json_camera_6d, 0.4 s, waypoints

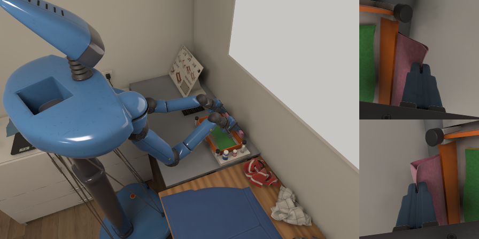R 356 58 1351, 73 27 63, -59 71 38, 2. L 295 -56 1471, 73 28 63, 59 -71 -38, 2. Base. Camera 1133, -4 -71 -70
{"right": {"position": [0.356, 0.058, 1.351], "rotation": [0.346, 0.644, -0.682, -0.590, 0.715, 0.375], "gripper": 0.002}, "left": {"position": [0.295, -0.056, 1.471], "rotation": [-0.343, -0.645, 0.683, 0.592, -0.713, -0.376], "gripper": 0.002}, "base": [0.000, 0.000, 0.000]}

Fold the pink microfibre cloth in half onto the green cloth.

{"right": {"position": [0.321, 0.083, 1.357], "rotation": [0.347, 0.645, -0.681, -0.687, 0.669, 0.284], "gripper": 0.000}, "left": {"position": [0.260, -0.031, 1.477], "rotation": [-0.343, -0.647, 0.681, 0.683, -0.670, -0.293], "gripper": 0.000}, "base": [0.000, 0.000, 0.000]}
